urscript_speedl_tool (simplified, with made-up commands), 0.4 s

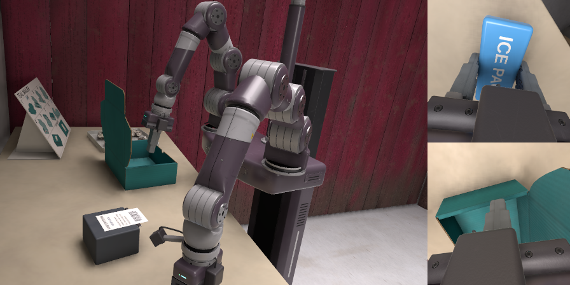R -174 390 1082, -18 98 -11, -84 -21 -50, 0. L 18 504 513, 0 100 0, -54 0 -84, 55. Base. Camera 551, 3 30 95, 99 -11 0

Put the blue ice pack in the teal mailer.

right: speedl(in_tool([-0.197, -0.003, 0.001, 0.00, 0.00, 0.00]), a=5)
right: rq_move(255)
left: speedl(in_tool([-0.002, -0.003, -0.099, 0.00, 0.00, 0.00]), a=5)
left: rq_move(128)
set_base([0.000, 0.000, 0.000])
